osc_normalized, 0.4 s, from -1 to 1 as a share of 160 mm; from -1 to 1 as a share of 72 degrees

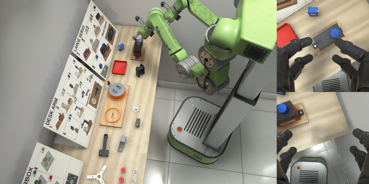R 495 -161 172, 47 2 -88, 6 -100 0, 108, tips 18 -62 146, 18 62 147, -18 62 147, -18 -62 147. L 554 16 176, 42 -7 -90, -19 -98 -1, 38, tips 18 27 147, 18 -27 146, -18 -27 146, -18 27 146. Base. Camera 14 884 1276, 28 -42 -86, -86 -51 -3

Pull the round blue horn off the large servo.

[0.060, -0.117, -0.115, 0.000, 0.000, 0.000, -0.72, 0.000, 0.000, 0.000, 0.000, 0.000, 0.000, 0.000, 0.000, 0.000, 0.000, 0.000, 0.000, 0.050, -0.194, -0.169, 0.009, 0.041, -0.039, 0.39, 0.000, 0.000, 0.000, 0.000, 0.000, 0.000, 0.000, 0.000, 0.000, 0.000, 0.000, 0.000, 0.000, 0.000, 0.000]
